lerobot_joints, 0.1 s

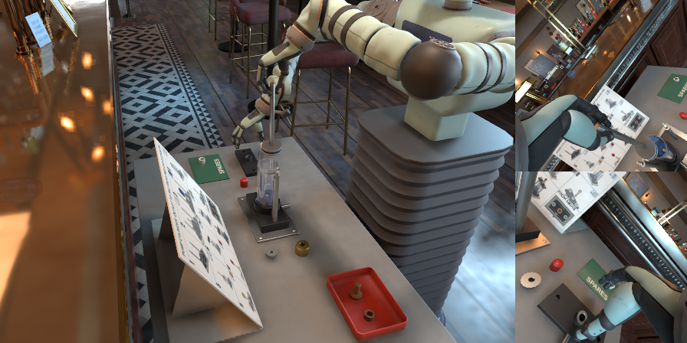R joints 41 65 -68 111 42 -64 93, 452 -264 94, 0 0 -100, 100 0 0, 74, tips 13 -4 105, 21 82 106, 5 82 105. L joints 92 41 -65 105 97 -104 106, 481 13 394, 0 0 -100, -98 17 0, 4, tips 13 -30 104, 20 -46 105, 5 -47 105. Torso joints 350. Base. Camera 783 818 750, -26 -78 -56, -95 31 1
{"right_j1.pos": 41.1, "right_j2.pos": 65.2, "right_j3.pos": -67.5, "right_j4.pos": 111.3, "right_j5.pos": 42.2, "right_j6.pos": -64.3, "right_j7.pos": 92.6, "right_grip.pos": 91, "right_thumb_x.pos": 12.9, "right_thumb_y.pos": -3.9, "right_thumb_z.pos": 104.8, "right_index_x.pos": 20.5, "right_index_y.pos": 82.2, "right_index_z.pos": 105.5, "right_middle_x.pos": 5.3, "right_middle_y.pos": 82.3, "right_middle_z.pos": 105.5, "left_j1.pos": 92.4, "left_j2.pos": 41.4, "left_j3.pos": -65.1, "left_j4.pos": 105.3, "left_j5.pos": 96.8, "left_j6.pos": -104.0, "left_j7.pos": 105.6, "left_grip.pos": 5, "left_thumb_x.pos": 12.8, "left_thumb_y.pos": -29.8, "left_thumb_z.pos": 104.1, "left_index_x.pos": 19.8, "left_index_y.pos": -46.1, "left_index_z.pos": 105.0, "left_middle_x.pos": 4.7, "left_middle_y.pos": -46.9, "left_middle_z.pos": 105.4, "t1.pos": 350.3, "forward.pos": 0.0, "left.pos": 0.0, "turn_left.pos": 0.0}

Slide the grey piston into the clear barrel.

{"right_j1.pos": 38.8, "right_j2.pos": 65.5, "right_j3.pos": -67.7, "right_j4.pos": 108.8, "right_j5.pos": 39.0, "right_j6.pos": -60.0, "right_j7.pos": 91.1, "right_grip.pos": 92, "right_thumb_x.pos": 12.9, "right_thumb_y.pos": -4.6, "right_thumb_z.pos": 104.8, "right_index_x.pos": 20.5, "right_index_y.pos": 82.4, "right_index_z.pos": 105.5, "right_middle_x.pos": 5.2, "right_middle_y.pos": 82.5, "right_middle_z.pos": 105.5, "left_j1.pos": 91.4, "left_j2.pos": 39.1, "left_j3.pos": -66.4, "left_j4.pos": 105.0, "left_j5.pos": 94.1, "left_j6.pos": -103.2, "left_j7.pos": 107.1, "left_grip.pos": 0, "left_thumb_x.pos": 13.0, "left_thumb_y.pos": -38.4, "left_thumb_z.pos": 101.3, "left_index_x.pos": 18.6, "left_index_y.pos": -41.6, "left_index_z.pos": 103.3, "left_middle_x.pos": 5.3, "left_middle_y.pos": -42.6, "left_middle_z.pos": 103.5, "t1.pos": 350.4, "forward.pos": 0.1, "left.pos": 0.2, "turn_left.pos": 0.0}
